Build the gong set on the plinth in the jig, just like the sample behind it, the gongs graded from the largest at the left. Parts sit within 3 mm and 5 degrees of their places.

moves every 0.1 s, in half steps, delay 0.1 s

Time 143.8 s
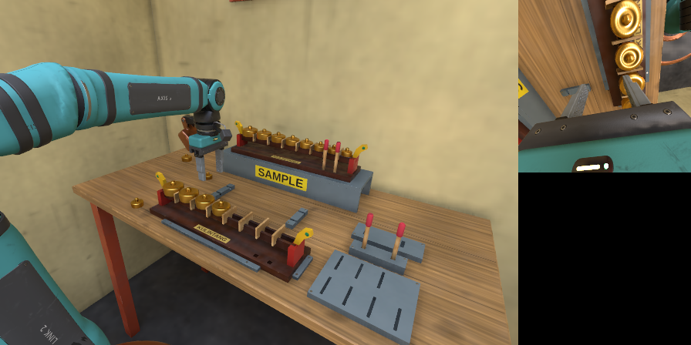C524 R465588445501600500443500418064

R440502637
R440506637
R440510637
R441512635
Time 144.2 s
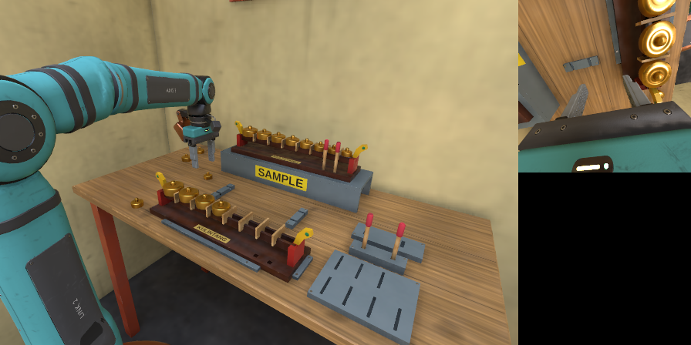C524 R455589467501600500443500418064

R441514635
R441516635
R441518635
R441520635
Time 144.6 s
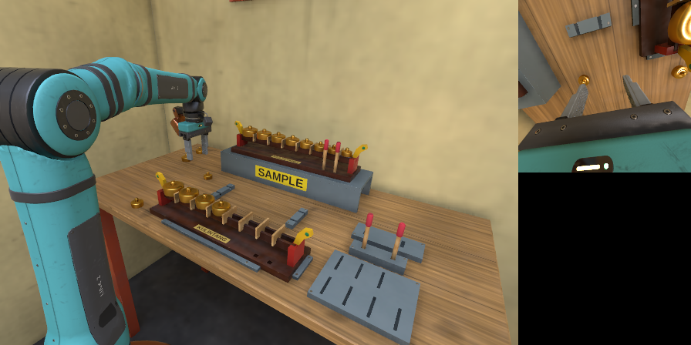C524 R447591487500600500443500418064

R442522634
R442524634
R442526634
R442528634
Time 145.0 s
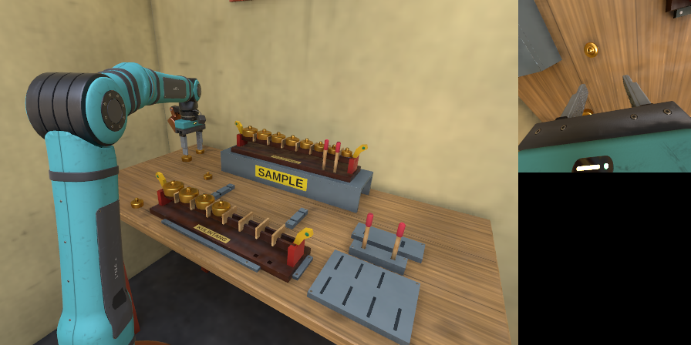C524 R437595510500600500443500417064

R442530634
R443532631
R443536629
R446540622
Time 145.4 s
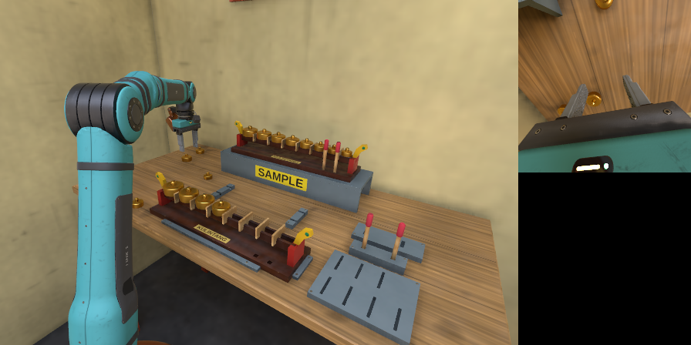C524 R427601535500600500443500417064

R450542611
R462544588
R473542559
R485534531
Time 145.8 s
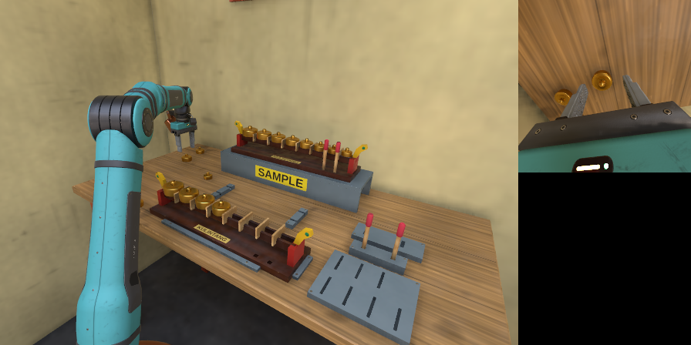C524 R419609551500600500444500417064

hold
hold
hold
hold
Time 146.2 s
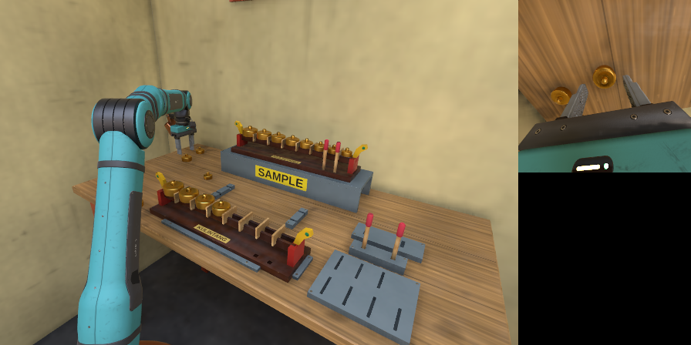C524 R419611553500600500444500417064

R500508500
R500518500
R500532500
R499540498
R499538498
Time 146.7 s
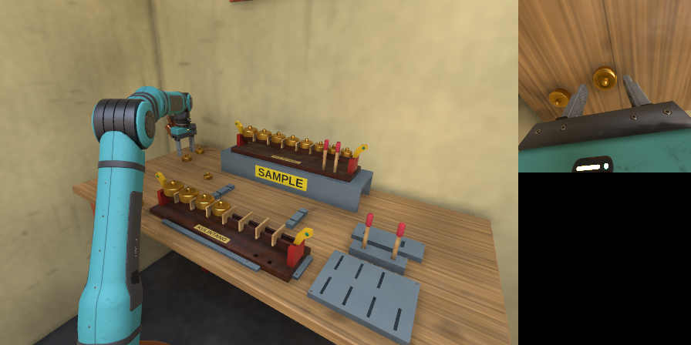C524 R419615553500600500444500417064

R499532498
R498520496
hold
hold
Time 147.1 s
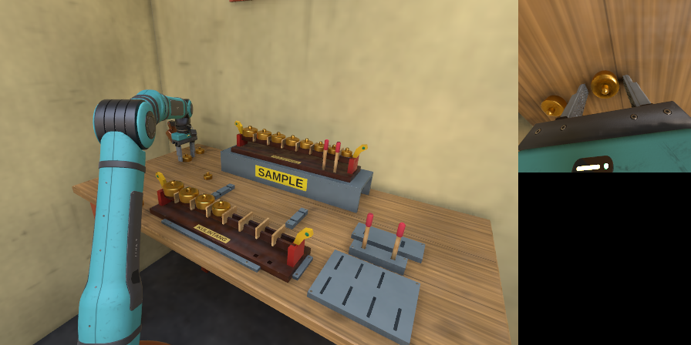C524 R419621553500600500444500417064

R499496498
R499496498500500500460
R499496498500500500460
R499496498500500500460
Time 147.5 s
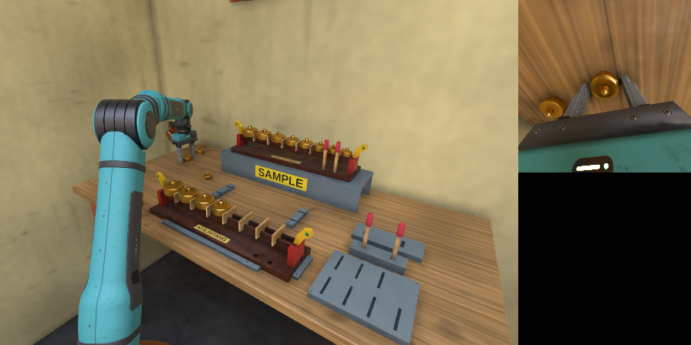C524 R419621553500600500444500417048

R499496498500500500490
R501494497500500500490
R501480497500500500490
R503464492
R512448468
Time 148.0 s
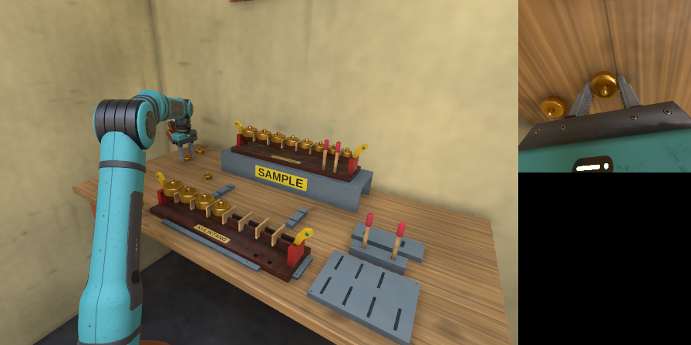C524 R419619553500600500444500417045

R526442439
R543440407
R552442388
R558448377
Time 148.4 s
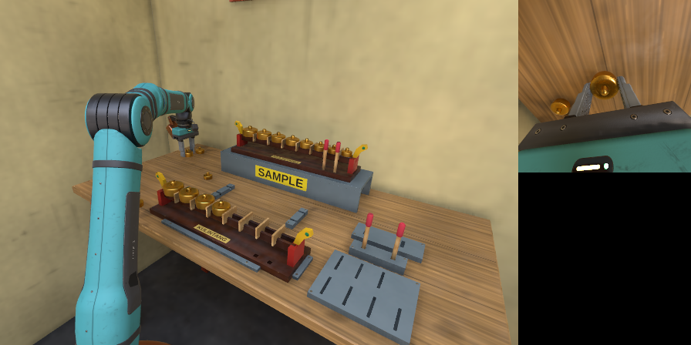C524 R425610541500600500444500417045

R560454372
R561458369
R560460367
R561462369
